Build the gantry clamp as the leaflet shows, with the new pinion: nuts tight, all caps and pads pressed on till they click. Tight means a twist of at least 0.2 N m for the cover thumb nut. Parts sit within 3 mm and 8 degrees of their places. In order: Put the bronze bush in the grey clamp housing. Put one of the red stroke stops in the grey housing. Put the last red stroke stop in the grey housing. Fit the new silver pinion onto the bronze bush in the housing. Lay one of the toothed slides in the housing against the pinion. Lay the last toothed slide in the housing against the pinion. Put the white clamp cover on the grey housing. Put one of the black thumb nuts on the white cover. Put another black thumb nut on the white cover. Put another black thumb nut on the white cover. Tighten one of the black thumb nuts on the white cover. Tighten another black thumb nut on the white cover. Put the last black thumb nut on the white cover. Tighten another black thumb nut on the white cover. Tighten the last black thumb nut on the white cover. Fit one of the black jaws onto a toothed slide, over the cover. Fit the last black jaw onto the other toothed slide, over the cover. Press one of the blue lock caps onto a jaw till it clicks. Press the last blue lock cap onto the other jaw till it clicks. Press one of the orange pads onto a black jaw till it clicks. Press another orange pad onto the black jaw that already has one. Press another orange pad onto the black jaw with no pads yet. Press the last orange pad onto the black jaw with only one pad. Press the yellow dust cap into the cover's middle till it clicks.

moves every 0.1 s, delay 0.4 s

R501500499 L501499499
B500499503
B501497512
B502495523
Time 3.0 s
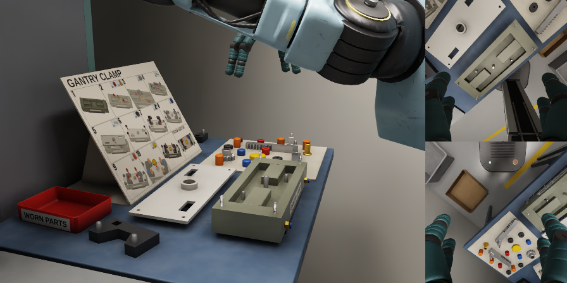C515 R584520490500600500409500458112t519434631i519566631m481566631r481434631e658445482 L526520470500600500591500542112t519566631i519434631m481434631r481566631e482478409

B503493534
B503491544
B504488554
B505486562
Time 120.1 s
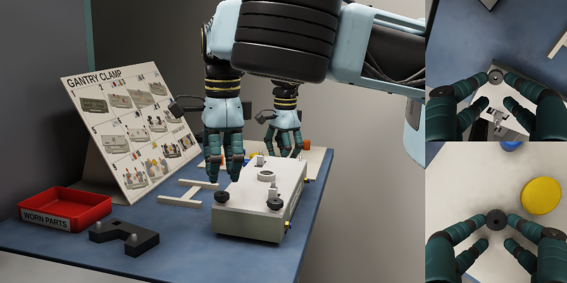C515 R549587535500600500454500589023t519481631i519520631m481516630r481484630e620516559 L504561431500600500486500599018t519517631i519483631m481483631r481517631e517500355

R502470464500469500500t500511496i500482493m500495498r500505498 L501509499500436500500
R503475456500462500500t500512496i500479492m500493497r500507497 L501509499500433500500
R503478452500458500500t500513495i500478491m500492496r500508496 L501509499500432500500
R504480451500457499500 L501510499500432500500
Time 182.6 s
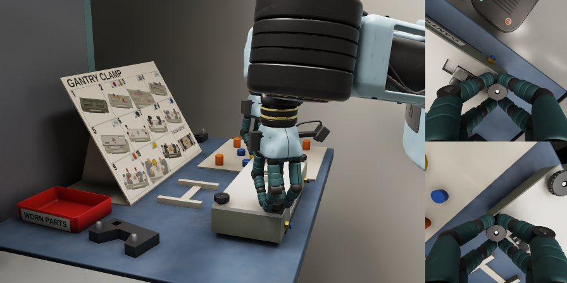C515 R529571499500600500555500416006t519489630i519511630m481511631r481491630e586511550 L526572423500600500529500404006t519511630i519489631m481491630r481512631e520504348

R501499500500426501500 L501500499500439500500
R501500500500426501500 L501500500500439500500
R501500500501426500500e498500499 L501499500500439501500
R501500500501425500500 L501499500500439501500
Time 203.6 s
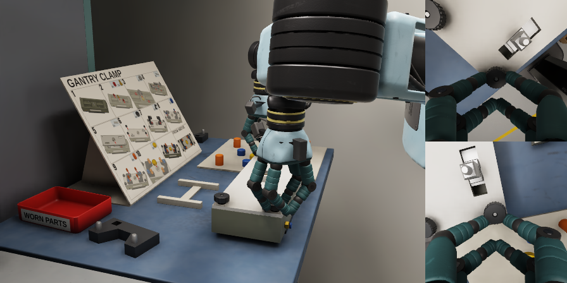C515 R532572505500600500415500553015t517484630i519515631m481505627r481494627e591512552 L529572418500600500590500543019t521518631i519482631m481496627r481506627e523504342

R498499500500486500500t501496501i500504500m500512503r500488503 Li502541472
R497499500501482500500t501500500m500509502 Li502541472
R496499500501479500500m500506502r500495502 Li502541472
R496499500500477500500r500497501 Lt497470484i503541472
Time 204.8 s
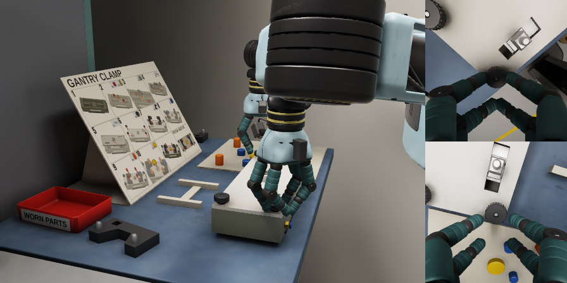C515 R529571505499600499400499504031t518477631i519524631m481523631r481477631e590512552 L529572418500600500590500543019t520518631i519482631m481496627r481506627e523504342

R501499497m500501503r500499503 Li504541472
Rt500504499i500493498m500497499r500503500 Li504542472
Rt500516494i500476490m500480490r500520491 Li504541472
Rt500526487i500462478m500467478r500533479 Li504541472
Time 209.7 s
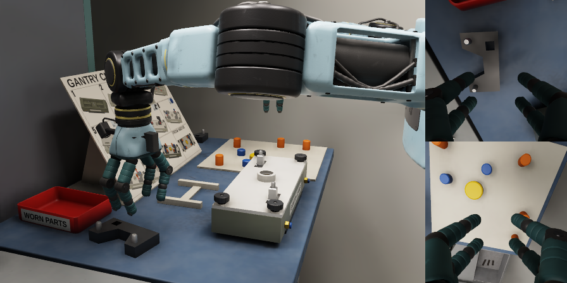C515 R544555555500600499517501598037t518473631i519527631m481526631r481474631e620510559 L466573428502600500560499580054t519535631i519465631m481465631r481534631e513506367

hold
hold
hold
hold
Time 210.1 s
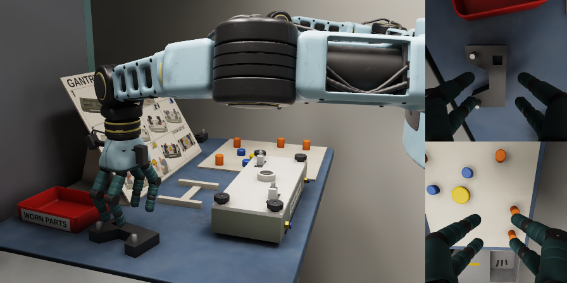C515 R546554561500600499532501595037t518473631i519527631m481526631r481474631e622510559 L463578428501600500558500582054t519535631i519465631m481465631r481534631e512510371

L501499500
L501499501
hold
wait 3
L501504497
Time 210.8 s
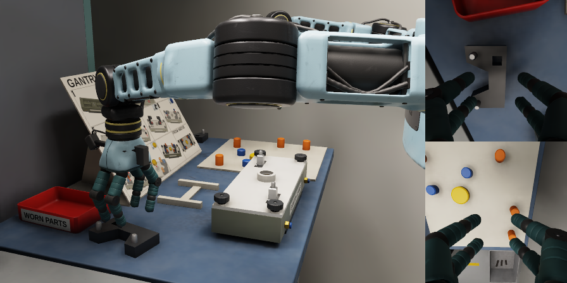C515 R546554561500600499532501595037t518473631i519527631m481526631r481474631e622510559 L463578429500600500557500582054t519535631i519465631m481465631r481534631e512510370

L500510496
L500518495499500500500
L500523496
L501522497
L501518498500499500500
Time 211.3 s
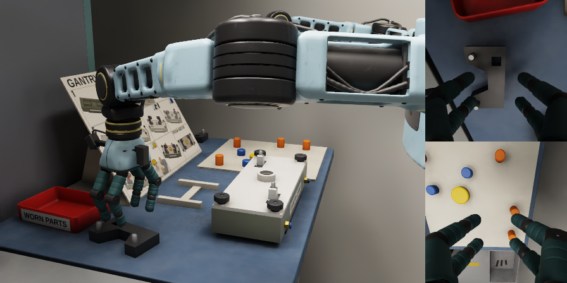C515 R546554561500600499532501595037t518473631i519527631m481526631r481474631e622510559 L463578429500600500557500582054t519535631i519465631m481465631r481534631e512510370

hold
L501504499
L501501499
Lt500494500i500506500m500506500r500494500
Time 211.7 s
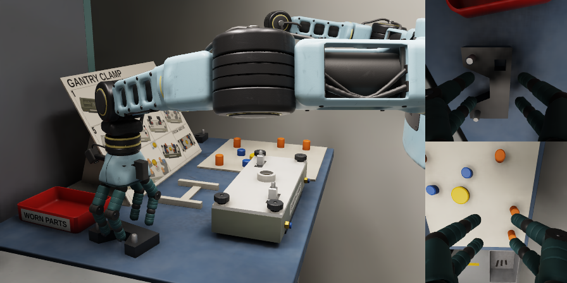C515 R546554561500600499532501595037t518473631i519527631m481526631r481474631e622510559 L462585428500600499557500582054t519535631i519465631m481465631r481534631e511513371

Lt500488500i500512500m500512500r500488500
Lt500488500i500512500m500512500r500488500
Lt500489500i500512500m500512500r500489500
Lt500492498i500513496m500512497r500488497
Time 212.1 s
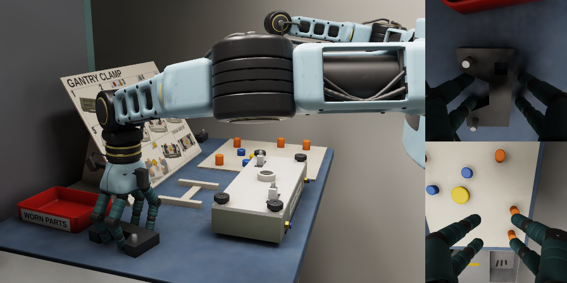C515 R546554561500600499532501595037t518473631i519527631m481526631r481474631e622510559 L462588428500600500556500583054t519535631i519465631m481465631r481534631e511514371

Lt500480492i500532486m500531487r500469487
Lt500469484i500546472m500545473r500455473
Lt500469484i500545472m500545472r500455472
Lt500468484i500546471m500546471r500454471
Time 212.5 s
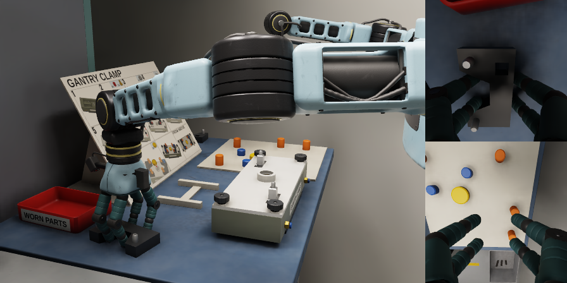C515 R546554561500600499532501595037t518473631i519527631m481526631r481474631e622510559 L462588428500600500557500582037t519526632i519473632m481473632r481526632e511514371

hold
hold
L501490499
L502481500501500501500e500489499
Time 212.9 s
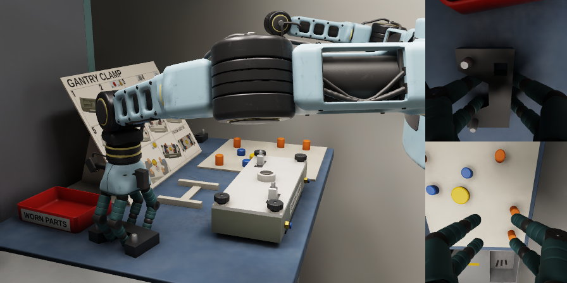C515 R546554561500600499532501595037t518473631i519527631m481526631r481474631e622511559 L462588428500600499556500583031t519523630i519476631m481475631r481524631e511514372

L508467504
R501499499 L517458510501499500500
L529459519501497500500
L539467527500495500500
L547476534500494500500
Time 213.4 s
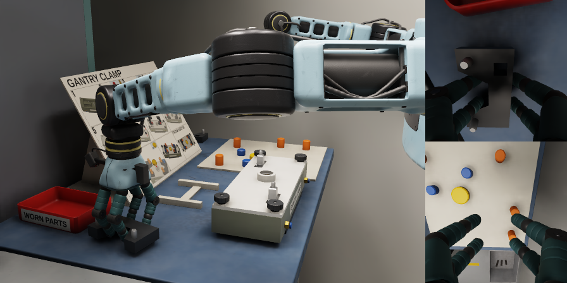C515 R546554561500600499532501595037t518473631i519527631m481526631r481474631e622511559 L462586428500600500556500583031t519523630i519476631m481475631r481523631e511513371

L550481536500493499500
L552484537500493499500
L553484537500493499500
L553485537500493499500e501487524
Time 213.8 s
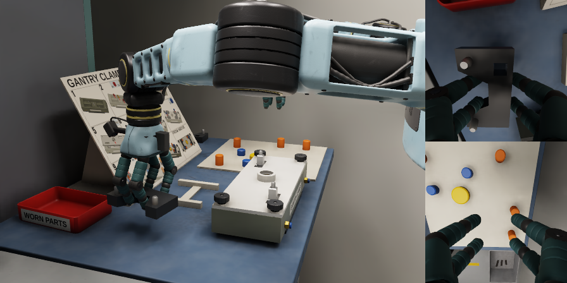C515 R546554561500600499532501595037t518473631i519527631m481526631r481474631e622511559 L472572435499600501553500585031t519523630i519476631m481475631r481523631e512506369

L553485537500493499500e502486527
L553485537500493500500
L553485537501493500500
L553485537501494500500
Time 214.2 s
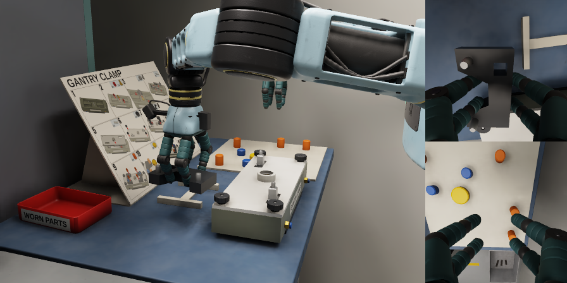C515 R546554561500600499532501595037t518473631i519527631m481526631r481474631e622511559 L490567448499600500546500589031t519523630i519476631m481475631r481523631e512502374

L552485536501495499500
L552485536500497499500
L551486536500498499500
L550492535
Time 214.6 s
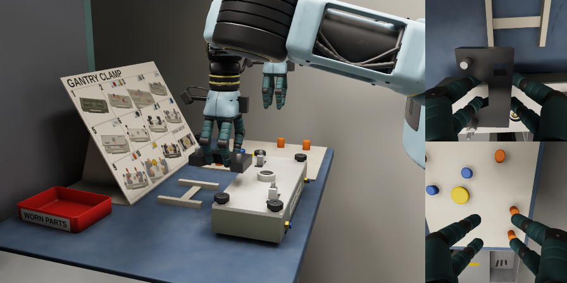C515 R546554561500600499532501595037t518473631i519527631m481526631r481474631e622511559 L508562461499600500538500592031t519523630i519476631m481475631r481523631e513497383

L545500531
L532510521
L517516510
L506513502
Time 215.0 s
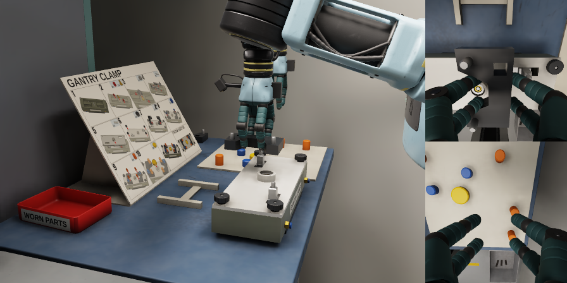C515 R546554561500600499532501595037t518473631i519527631m481526631r481474631e622511559 L523558472500600500535500594031t519523630i519476631m481475631r481523631e516494396

hold
hold
L501499499
hold
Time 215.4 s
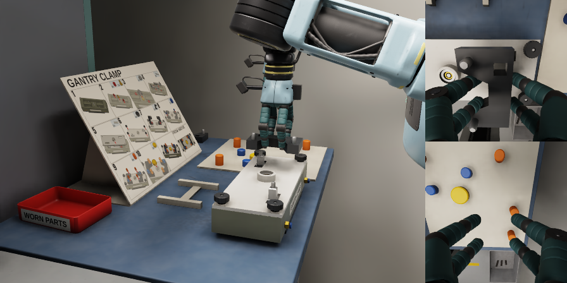C515 R546554561500600499532501595037t518473631i519527631m481526631r481474631e622511559 L535561481500600500534500594031t519523630i519476631m481475631r481523631e520495406

hold
L500499499
L501500500498500500500
L501501501
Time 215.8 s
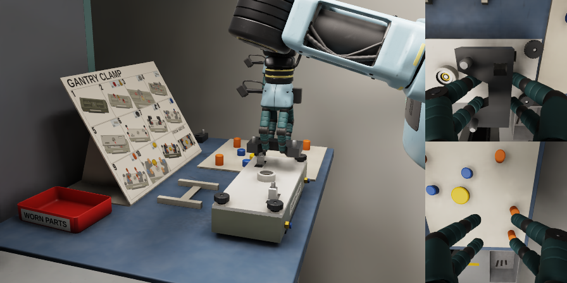C515 R546554561500600499532501595037t518473631i519527631m481526631r481474631e622511559 L536562481500600500535500594031t519523630i519476631m481475631r481523631e520495407

L501503501498500500500
L500505500t499469486
L501506498
L501506498
L501505498
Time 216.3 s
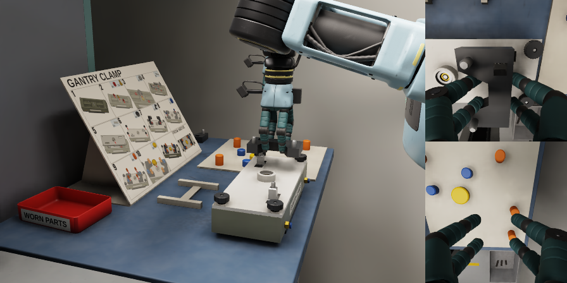C515 R546554561500600499532501595037t518473631i519527631m481526631r481474631e622511559 L536563481500600499535501594031t519523630i519476631m481475631r481523631e520496408

L501505499e501501502
L501505499e501500502
L501505499
L500506498
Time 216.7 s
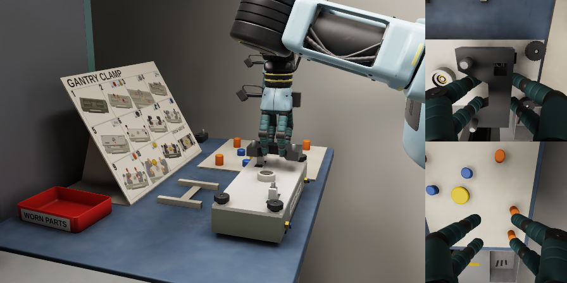C515 R546554561500600499532501595037t518473631i519527631m481526631r481474631e622511559 L536565482500600498535502594031t518523630i519476631m481475631r481523631e520497409

L500507498
L501508499
L501505499
L501505499
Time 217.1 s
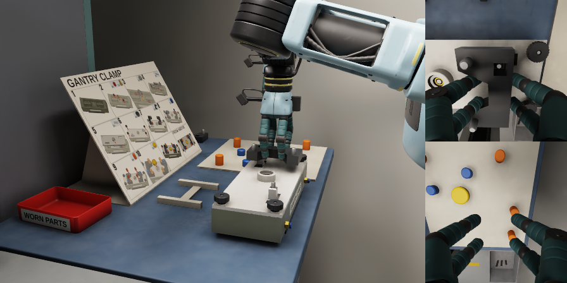C515 R546554561500600499532501595037t518473631i519527631m481526631r481474631e622511559 L536567482500600498534502594031t518523630i519476631m481475631r481523631e520497409

L501505499
L501506499
L501505499
hold
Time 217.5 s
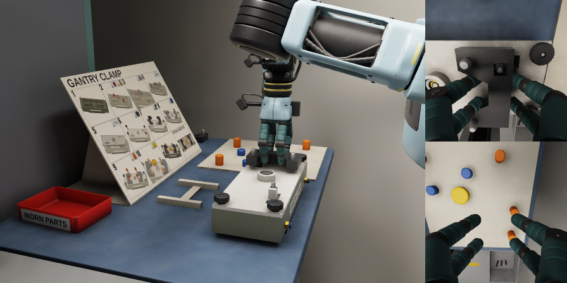C515 R546554561500600499532501595037t518473631i519527631m481526631r481474631e622511559 L535570482500600498534502594031t518523630i519476631m481475631r481523631e520498409

hold
Lt500476491i500538481m500538481r500463481
Lt500492498i500514496m500514496r500486496
Lt500501500i500499500m500499500r500501500
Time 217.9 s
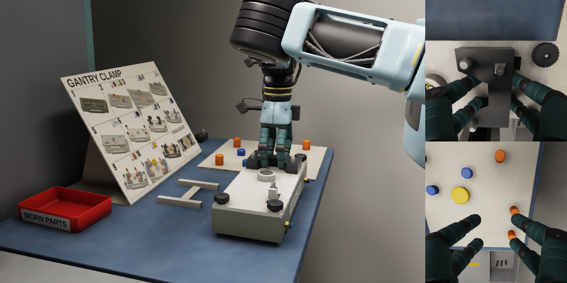C515 R546554561500600499532501595037t518473631i519527631m481526631r481474631e622510559 L535572482500600498534502594031t518523630i519476631m481475631r481523631e520499410

Lt500503500i500497500m500497500r500503500
Lt500505500i500496500m500496500r500505500
L501499498t500509501i500492500m500493500r500510500
L500492498i500491500m500492500r500508500
L500483496i500492500m500492500
L498470485500499500500i500496500m500495500r500502500
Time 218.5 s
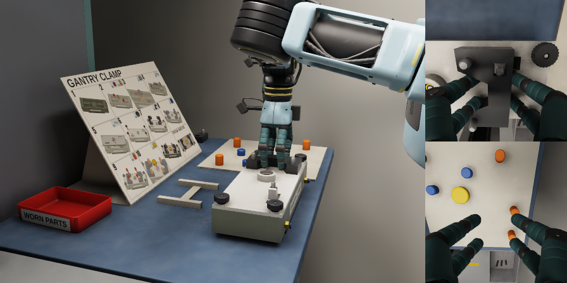C515 R546554561500600499532501595037t518473631i519527631m481526631r481474631e622511559 L536572482500600498534502594036t518525630i519473631m481472631r481525631e520499410

L495463471500498500500i500501500m500499500
L490469453500496500500m500502500
L486479438500494500500
L484489428500493500500
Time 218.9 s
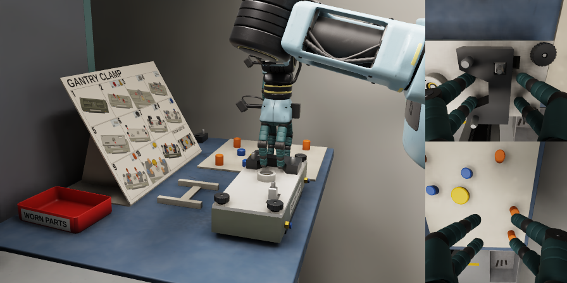C515 R546554561500600499532501595037t518473631i519527631m481526631r481474631e622511559 L535570482500600498535502594052t518533631i519465631m481465631r481533631e520498409

L484493425500492500500e496494426
L484495424499492500500m500501500e502497424
L485495424499492499500e509502424
L484495424499492499500e515508423
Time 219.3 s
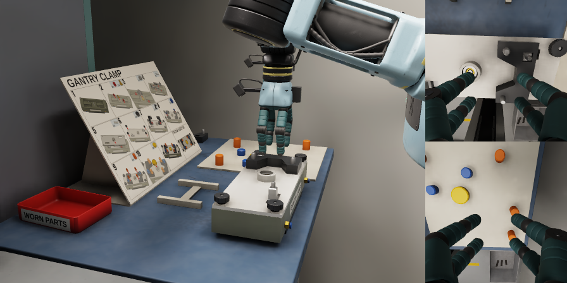C515 R546554561500600499532501595037t518473631i519527631m481526631r481474631e622511559 L532560468500600499531501595052t518534631i519465631m481465631r481534631e516492395

L484495424499492499500e523512423
L484495423499493500500
L485495424499493500500
L485495424499493500500
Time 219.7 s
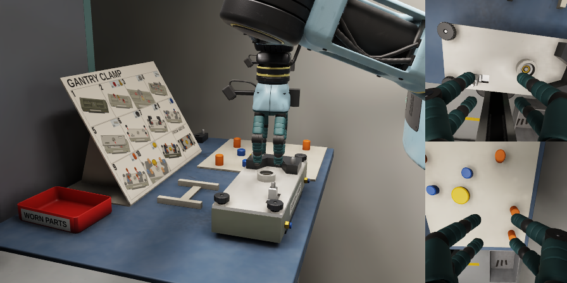C515 R546554561500600499532501595037t518473631i519527631m481526631r481474631e622511559 L526557443500600500522500598052t518534631i519466631m481466631r481534631e516491368

L484496425498492500500
L485496427498492500500
L486496431498493500500
L489497445499495500500
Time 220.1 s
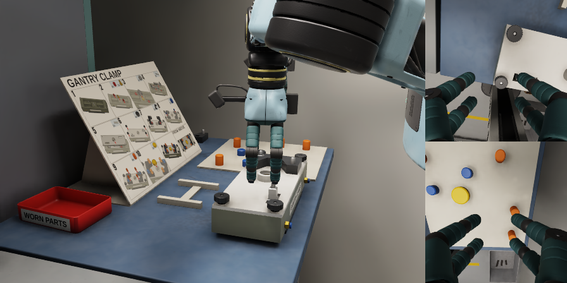C515 R546554561500600499532501595037t518473631i519527631m481526631r481474631e622511559 L521556420500600501514499599052t518534631i519466631m481466631r481534631e526497340

L493498461499496500500
L497499479
hold
L500500497
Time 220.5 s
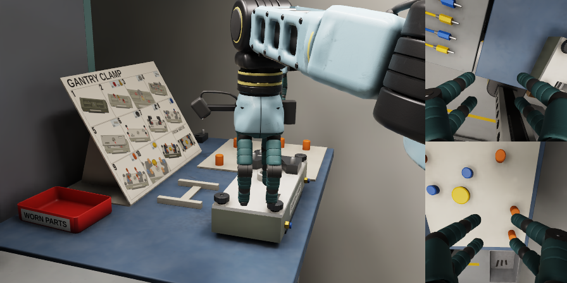C515 R546554561500600499532501595037t518473631i519527631m481526631r481474631e622511559 L514554392500600501504499600052t518534631i519466631m481466631r481534631e543509321

L500500499499500500500
hold
L501499499
B504498503
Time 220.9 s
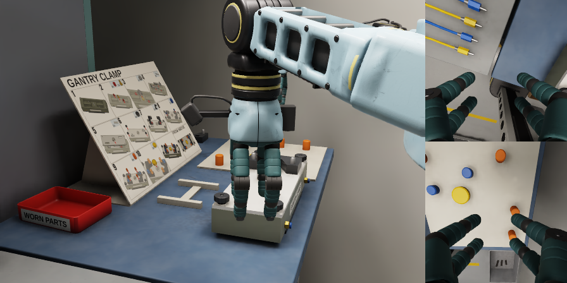C515 R546554561500600499532501595037t518473631i519527631m481526631r481474631e622511559 L512554383500600501501499600052t518534631i519466631m481466631r481534631e550513317

B515493513
B528486526
B537482534
L496501504 B539482534
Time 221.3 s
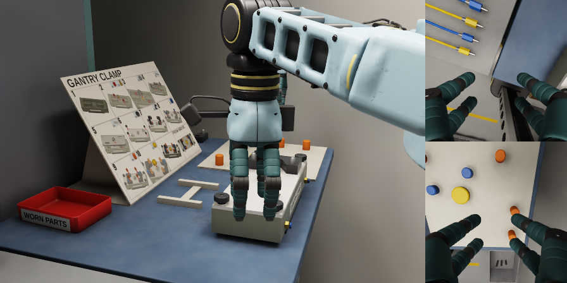C515 R546554561500600500532500595037t518473631i519527631m481526631r481474631e622511559 L512554382500600500501500600052t518534631i519466631m481466631r481534631e550513317

B532485527
B517491515
hold
hold
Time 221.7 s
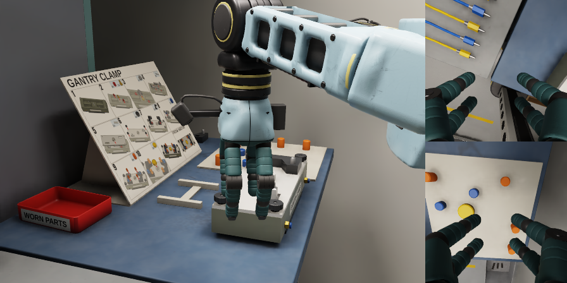C515 R529554563500600500525500597037t518473631i519527631m481526631r481474631e604511567 L508553383500600500494500600052t518534631i519466631m481466631r481534631e549513321

hold
hold
hold
hold
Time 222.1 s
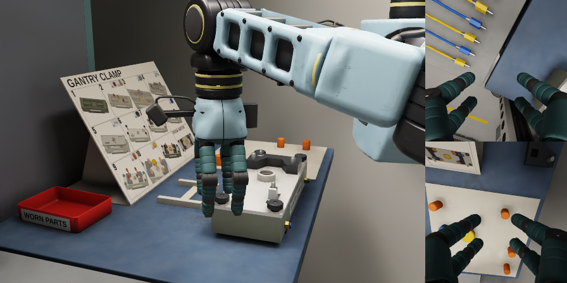C515 R513555567501600499520501598037t518473631i519527631m481526631r481474631e591511573 L502554386500600500489500599052t518534631i519466631m481466631r481534631e549514325

R503499499500500500500
hold
hold
R500500500
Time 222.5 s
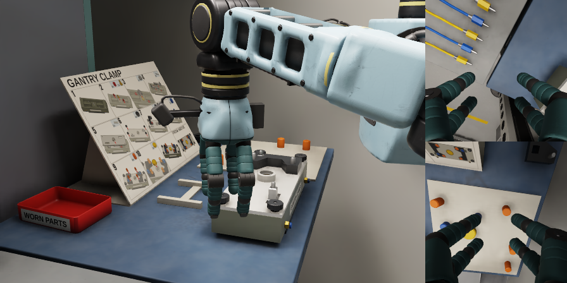C515 R515554566500600499520501598037t518473631i519527631m481526631r481474631e591511573 L503554385500600500489500599052t518534631i519466631m481466631r481534631e548513325

hold
hold
R497502504500500501500t500493500i500507500m500507500r500492500
R491506509500501502500t500491500i500508500m500509500r500491500
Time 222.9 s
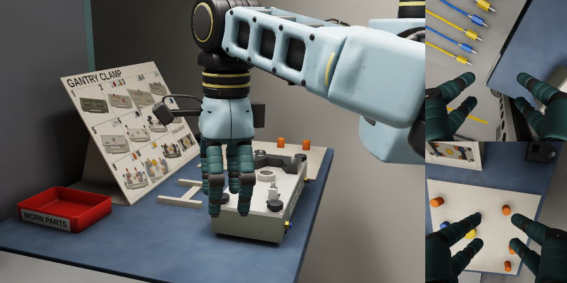C515 R516554566500600499520501598037t518473631i519527631m481526631r481474631e591511573 L503553385500600500489500599052t518534631i519466631m481466631r481534631e548513325

R480513519501502503500r500492500
R470519527502503505500i500504500
R461524535502504506500
R457527539502504507500
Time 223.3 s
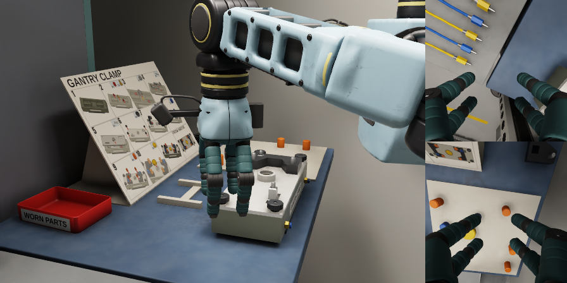C515 R515554566500600499520501598039t518472631i519528631m481527631r481473631e591511573 L503554385500600500489500599052t518534631i519466631m481466631r481534631e548513325

R455529541503504508500
R455529542503504508500
R457527540504504508500
R461525537504504508500
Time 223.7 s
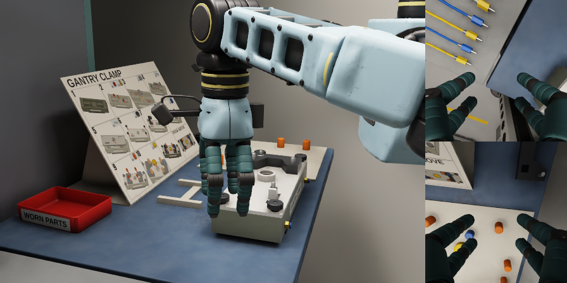C515 R506560575496600500523501597053t518465631i519534631m481535631r481466631e584512572 L503554385500600500489500599052t518534631i519466631m481466631r481534631e548513325

R472523526
R484519516503502504500
R493512507
hold
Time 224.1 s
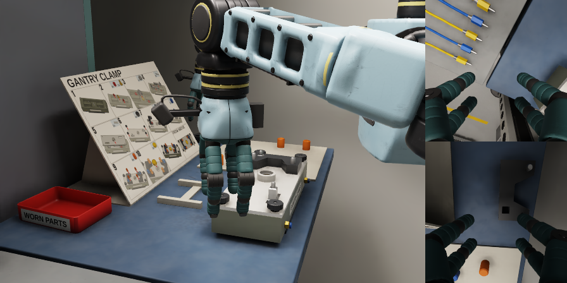C515 R490570589489599502528501596054t518465631i519535631m481535631r481465631e570514568 L503554385500600500489500599052t518534631i519466631m481466631r481534631e548513325

hold
hold
hold
hold
